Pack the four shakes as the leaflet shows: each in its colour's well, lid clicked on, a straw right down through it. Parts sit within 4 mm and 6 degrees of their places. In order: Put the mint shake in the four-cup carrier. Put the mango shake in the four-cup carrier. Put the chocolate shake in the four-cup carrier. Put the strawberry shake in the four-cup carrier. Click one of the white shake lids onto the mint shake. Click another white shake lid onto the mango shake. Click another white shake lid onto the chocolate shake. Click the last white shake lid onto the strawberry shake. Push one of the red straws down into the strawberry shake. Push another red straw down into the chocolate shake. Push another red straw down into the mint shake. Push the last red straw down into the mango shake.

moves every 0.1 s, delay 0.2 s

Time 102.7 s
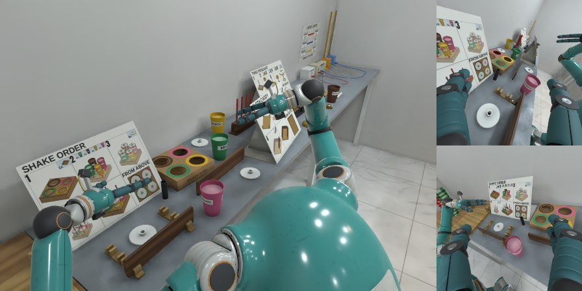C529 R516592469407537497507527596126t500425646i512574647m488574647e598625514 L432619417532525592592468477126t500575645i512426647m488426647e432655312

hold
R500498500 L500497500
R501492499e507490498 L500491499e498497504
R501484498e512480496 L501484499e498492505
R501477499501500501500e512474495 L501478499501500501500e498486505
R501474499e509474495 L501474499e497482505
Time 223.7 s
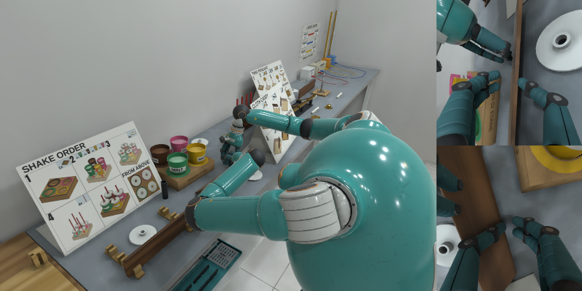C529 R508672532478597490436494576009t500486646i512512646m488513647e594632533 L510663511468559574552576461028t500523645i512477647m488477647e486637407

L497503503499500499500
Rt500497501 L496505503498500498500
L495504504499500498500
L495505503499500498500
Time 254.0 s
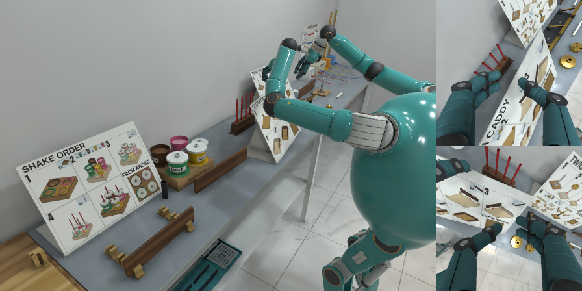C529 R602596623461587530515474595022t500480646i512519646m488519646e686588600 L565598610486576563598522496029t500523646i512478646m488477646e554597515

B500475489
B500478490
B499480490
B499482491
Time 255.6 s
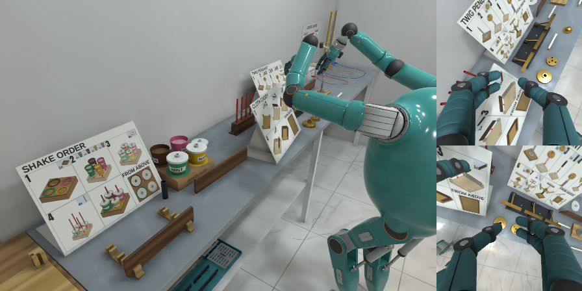C529 R632595643464587534523474594022t500479646i512519646m488519646e714588614 L594598634491576564597521488029t500523646i512478646m488477646e575597541

B539475480
L500501502 B544472477
B548469475
B551467473
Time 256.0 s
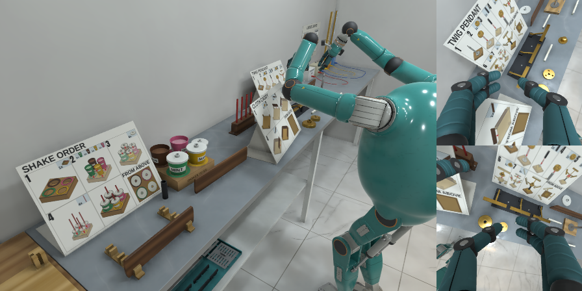C529 R642596665466587536529474592022t500479646i512519646m488519646e722588631 L604598658495576565596521482029t500523646i512478646m488477646e579597566

B554464471
B556463470
B559462469
B560461468
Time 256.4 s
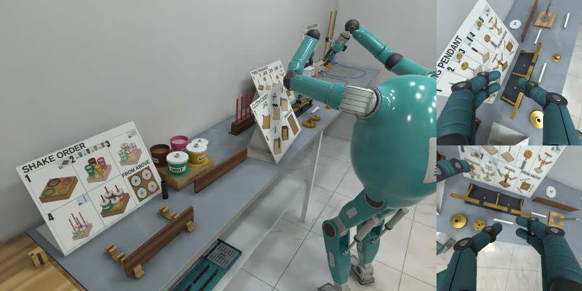C529 R660596696469587538537474589022t500479646i512519646m488519646e736588655 L621598692501576565594521474029t500523646i512478646m488477646e589597603

B561460468
B560461468
B558462469
B556463470
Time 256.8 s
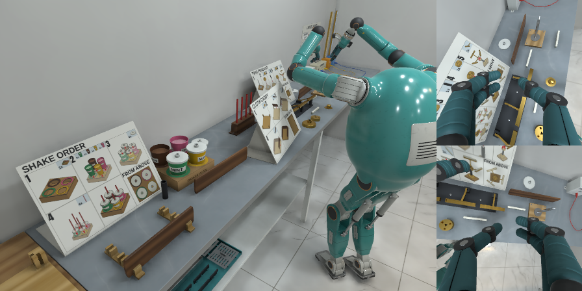C529 R682596729473587541545474585022t500479646i512519646m488519646e754588681 L643599729507576564591521465029t500523646i512478646m488477646e602597642

B554464471
B550467473
B547470475
B542474478
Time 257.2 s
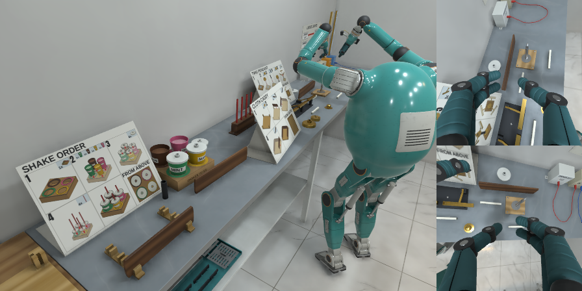C529 R705596757476587543552474581022t500480646i512519646m488519646e773588702 L666599760512576563588521457029t500523646i512478646m488477646e618597677

B537477481
B531480484
B525484487
B519488490
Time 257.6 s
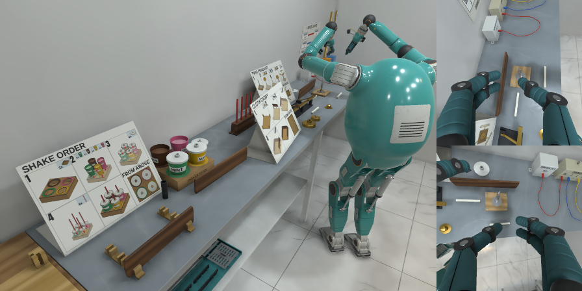C529 R722596775479587544557474578022t500480646i512519646m488519646e786588716 L683599780516576563585521452029t500523646i512478646m488477646e630597700

B513492493
hold
hold
hold
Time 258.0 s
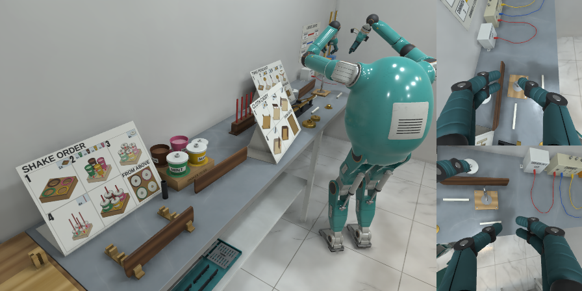C529 R729596781480587545559474577022t500480646i512519646m488519646e791588720 L690599787517576562584521450029t500523646i512478646m488477646e635597708

hold
hold
hold
hold
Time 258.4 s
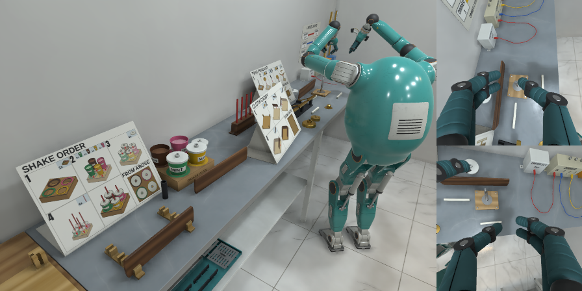C529 R728596780480587545559474577022t500479646i512519646m488519646e791588720 L690598786518576562584521450029t500523646i512478646m488477646e635597708

hold
hold
hold
L496505501
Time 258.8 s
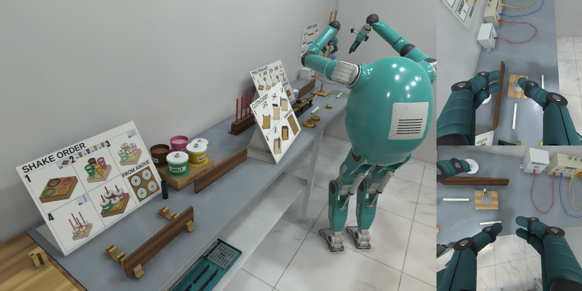C529 R728596780480587545559474577022t500479646i512519646m488519646e791588720 L690598786518576562584521450029t500523646i512478646m488477646e635597708

L490511502501499500500
L481522504501498500500
L474531506501497499500
L469537507502497499500
L468539507502497499500
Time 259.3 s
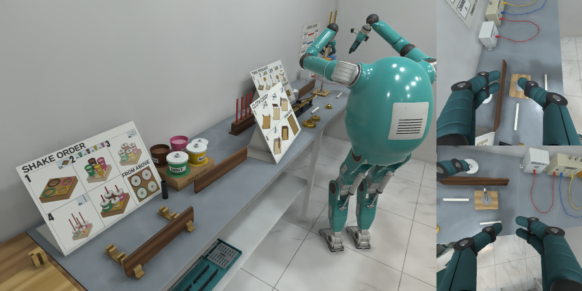C529 R728596780480587545559474577022t500479646i512519646m488519646e791588720 L684605787516576563585522452029t500523646i512478646m488477646e629604706

L467540507502496500500
L466540507502496500500
L467540507502497499500e480521483
L466541507502496499500
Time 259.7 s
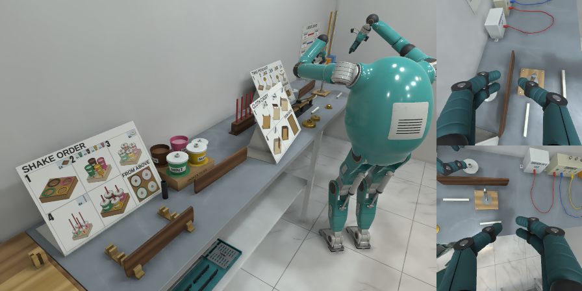C529 R728596780480587545559474577022t500480646i512519646m488519646e791588720 L670622790513574566588523457029t500523646i512478646m488477646e620615699

L466540507502496499500
L467540507502496500500
L468538507502497500500
L471535506501497499500
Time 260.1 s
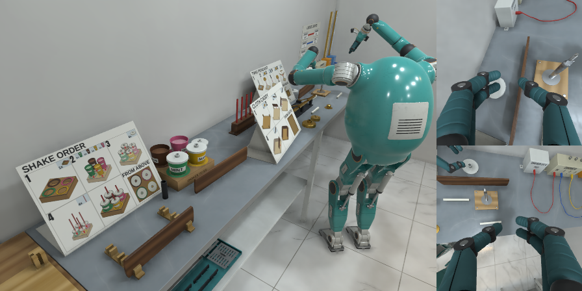C529 R728596780480587545559474577022t500479646i512519646m488519646e791588720 L655639793511571569590523463029t500523646i512478646m488477646e613624692

L477527505501497499500
L484519503501498500500
L491511502501499500500
L494507501
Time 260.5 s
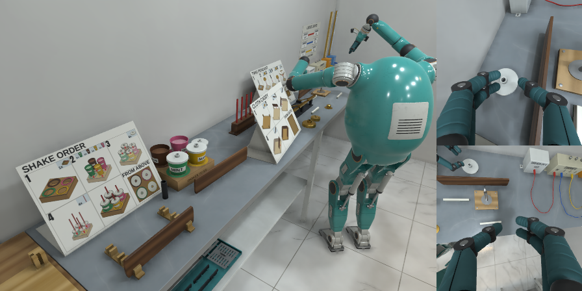C529 R728596780480587545559474577022t500479646i512519646m488519646e791588720 L644653796508570571592523467029t500523646i512478646m488477646e611630687

L497504501
L498503501
L499502500
L499502500
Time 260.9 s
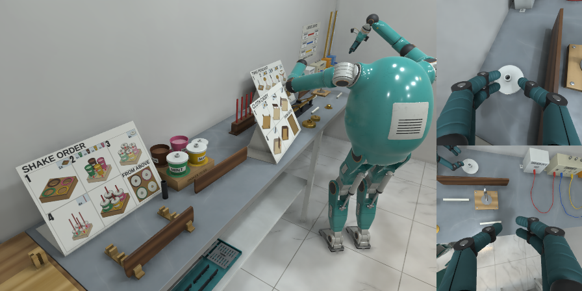C529 R728596780480587545559474577022t500479646i512519646m488519646e791588720 L641655796508570571592523468029t500523646i512478646m488477646e611631686

hold
hold
hold
L500500500
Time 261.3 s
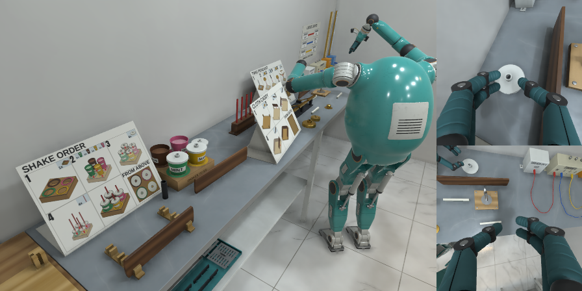C529 R728596780480587545559474577022t500480646i512519646m488519646e791588720 L641656796508570571592523468029t500523646i512478646m488477646e611631686

hold
L500499500
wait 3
L499504503
L499508507501499500500
L499515512
L499521516e511501509
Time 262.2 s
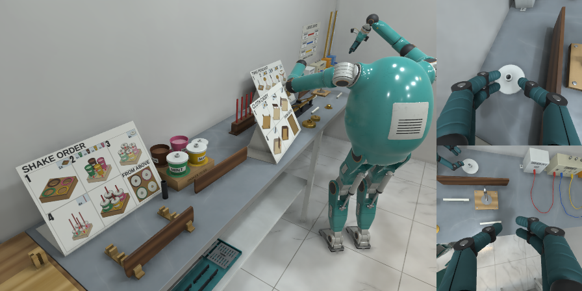C529 R728596780480587545559474577022t500479646i512519646m488519646e791588720 L640657797508570571592523468029t500523646i512478646m488477646e612631687

L499521516500500501500
L499517513
L500514508
L500511506t500497499i500503500m500503500
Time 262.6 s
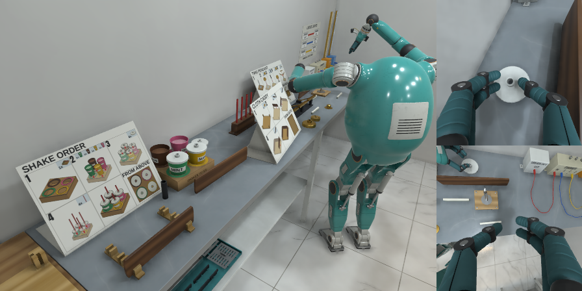C529 R728596780480587545559474577022t500479646i512519646m488519646e791588720 L640665804507570572592524468029t500523646i512478646m488477646e617632690

L500510505i500502500m500501500
L500508504t500493498i500504499m500504499
L500508502t500496500i500505500m500504500
L500507501t500497501
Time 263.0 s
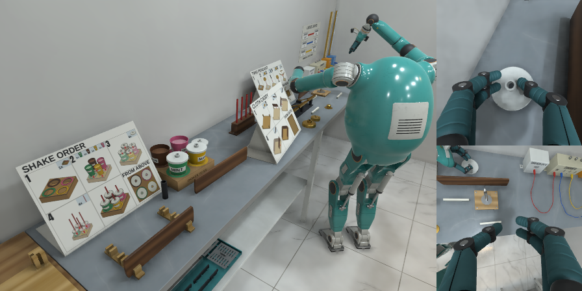C529 R728596780480587545559474577022t500479646i512519646m488519646e791588720 L640670806507569572592524469025t500521645i512479646m488479646e619633692

L500506500t500498501i500504501m500503501
L500505499t500497500i500504500m500499500
L499505499i500502499m500502499
Lt500494498i500504498m500506498
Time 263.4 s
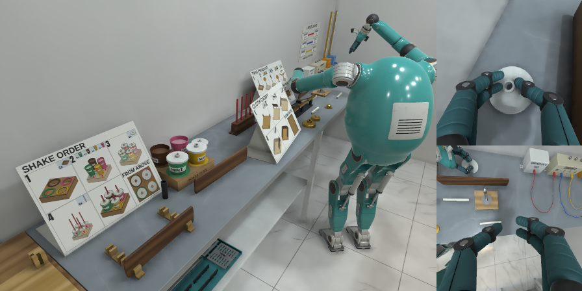C529 R728596780480587545559474577022t500479646i512519646m488519646e791588720 L640672807507569572592524469016t500516645i512484647m488481647e620634692

Lt500490496i500507497m500511497
Lt500491496
L498503499t500491496i500506498m500512497
L498498500t500491496
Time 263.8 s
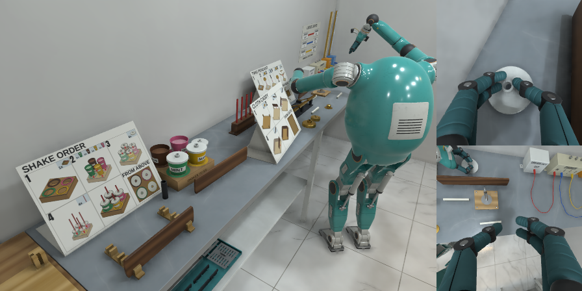C529 R728596780480587545559474577022t500480646i512519646m488519646e791588720 L640672807507569572592524469010t500513644i512490644m488481646e620634692

L498490500
L499476499m500513496
L500463497t500496499i500498501m500510497
L498457491500498500500t500499500i500495502m500508498
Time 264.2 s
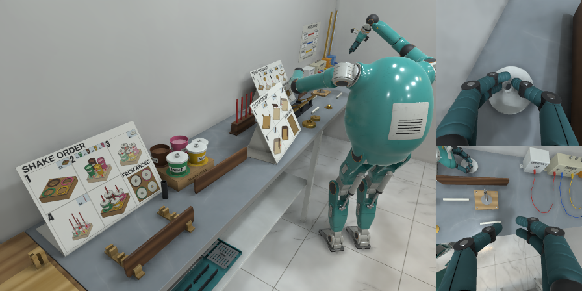C529 R728596780480587545559474577022t500480646i512519646m488519646e791588720 L640669807506569572592524469007t500512644i512494643m488481647e619632692

L495453486500495500500
L494451482500494500500t500497499i500498501e482482496
L493450481500493500500t500495498m500508497e483480496
L492451479500493500500t500493497i500502499m500509497e485480496
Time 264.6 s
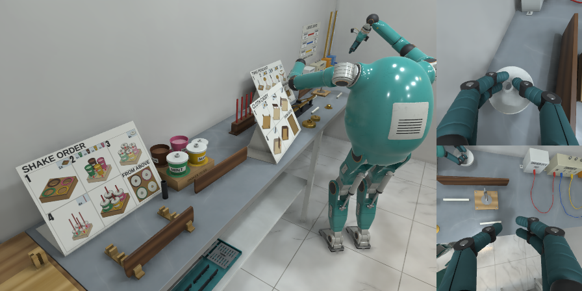C529 R728596780480587545559474577022t500479646i512519646m488519646e791588720 L639650802503569572593524473011t500514645i512490645m488482647e612625691

L491450478500493500500t500492497i500503499m500510497e487479496
L489452478499494499500t500491497i500503499m500511497e488478497
L488452478499494499500t500490496i500503499m500512496e489477497
L487453478499493500500m500513495
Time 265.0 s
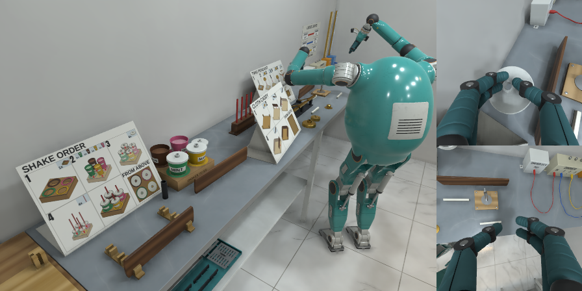C529 R728596780480587545559474577022t500480646i512519646m488519646e791588720 L635628793496569573596524483009t500513644i512492644m488482647e606617689

L485452477500493500500i500503499m500515495
L483454476500493500500
L482454476500493500500t500495498i500499501m500512496
L482455476499494500500t500494498i500499501m500513496
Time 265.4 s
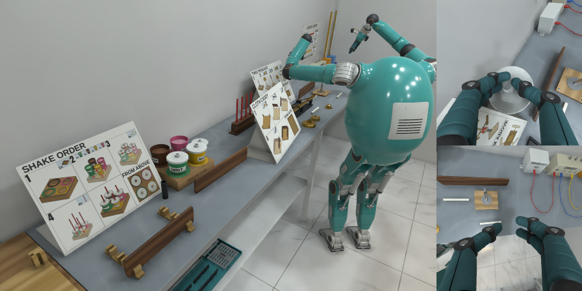C529 R728596780480587545559474577022t500479646i512519646m488519646e791588720 L629608783489569572597523493007t500512644i512495643m488481647e602607687

L481455476499494500500t500495498i500498501m500512496
L481455476500493501500t500498499i500496501m500509497e494472494
L481455476500493501500e494470492
L482459478500494500500t500497499e493467489
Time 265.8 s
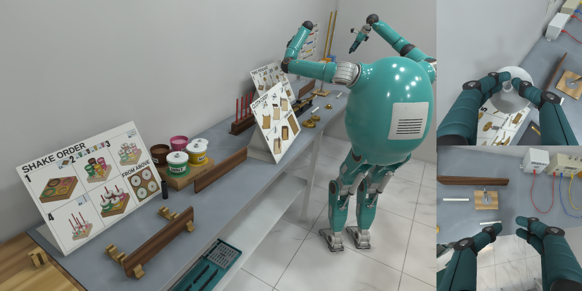C529 R728596780480587545559474577022t500479646i512519646m488519646e791588720 L621588772482569570597523502008t500513644i512494644m488481647e599596685

L485465481500495500500t500496499m500508498e493467486
L489475486499496500500e494475487
L493483491500497500500e497483492
L496494497
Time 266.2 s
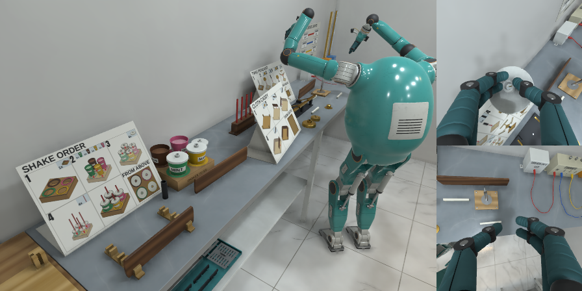C529 R728596780480587545559474577022t500479646i512519646m488519646e791587720 L614571762476569569597523510011t500514645i512491645m488482647e596583679

L499497499
hold
hold
hold
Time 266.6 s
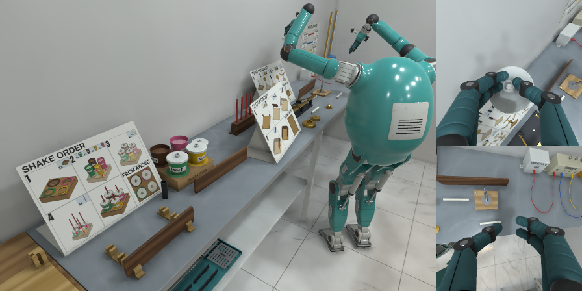C529 R728596780480587545559474577022t500480646i512519646m488519646e791588720 L612568761475569568597523512011t500514645i512491645m488482647e596581679

B497503503
B492508507
B485514513
B479519518
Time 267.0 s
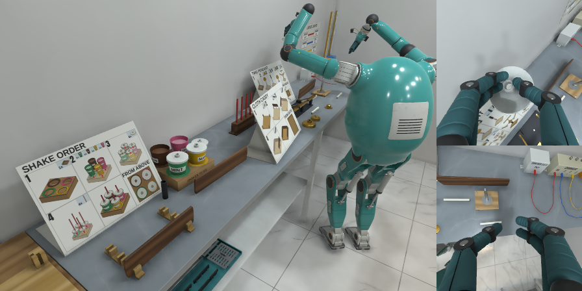C529 R726596779480587544558474577022t500480646i512519646m488519646e789588719 L610569759474569568596524513011t500514645i512491645m488482647e594581676

B474524522
B470528526
B466531529
B464533531
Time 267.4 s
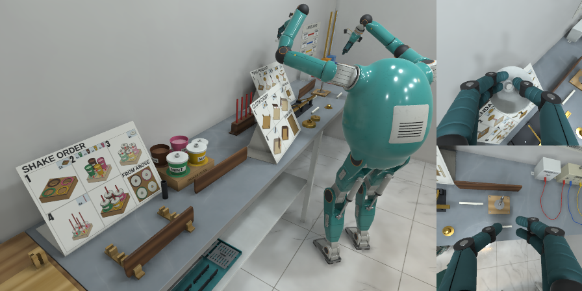C529 R707596767477587543553474581022t500480646i512519646m488519646e774588712 L593568740470569566595523519011t500514645i512491645m488482647e582581656

B462535533
B462535533
B462534533
B464533531
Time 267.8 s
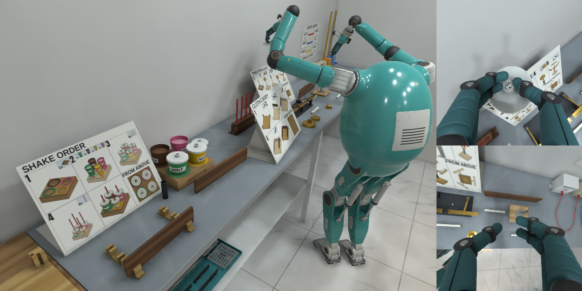C529 R680596748473587541545474585022t500479646i512519646m488519646e752588699 L569568709464569563593523528011t500514645i512491645m488482647e567581625

B467531529
B470527526
L500500501 B474523522
B480519518
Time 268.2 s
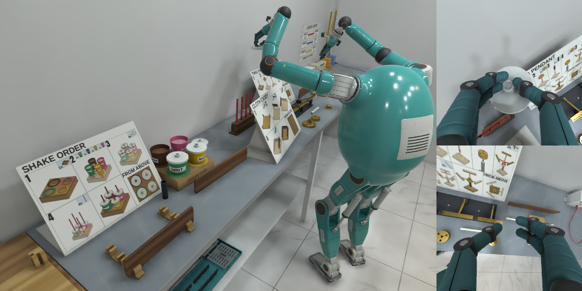C529 R657596727470587539537474589022t500479646i512519646m488519646e734588686 L550568679458569560590523536011t500514645i512491645m488482647e556581596

B485514513
B491508508
hold
B500503502
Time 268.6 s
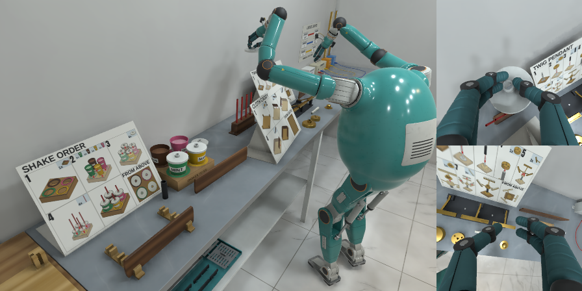C529 R647596717468587537533474590022t500479646i512519646m488519646e726588679 L542568664456569558589523540011t500514645i512491645m488482647e552581581

B500507504
B499512507
B497516510
B496520512
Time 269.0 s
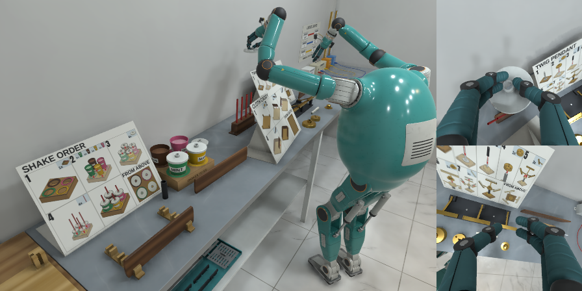C529 R644596717467587536532474591022t500480646i512519646m488519646e722588679 L540568663455569557588524541011t500514645i512491645m488482647e549581579

B496524515
B496527517
B496530518
B495532519
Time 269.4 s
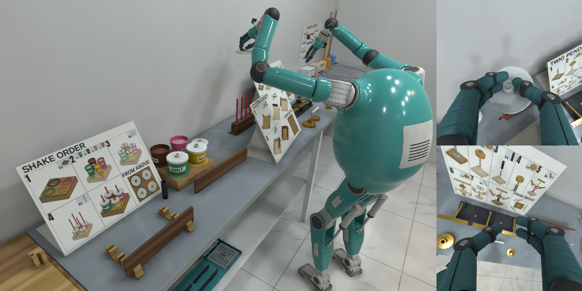C529 R629596709466587535528474592022t500479646i512519646m488519646e709588675 L527568650453569555586523545011t500514645i512491645m488482647e540581568

B495534521
B494536522
B494538523
B494538524
